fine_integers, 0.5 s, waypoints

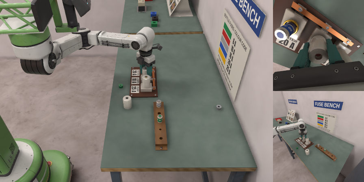R 765 264 62, 0 0 -100, 66 -75 0, 40. Base. Camera 722 -827 871, -1 76 -65, 100 -2 -4
76518,26355,6219,29382,11061,8,4006,0,0,0

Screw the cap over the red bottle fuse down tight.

76543,26394,6335,31013,4873,-3,3007,-3,4,2
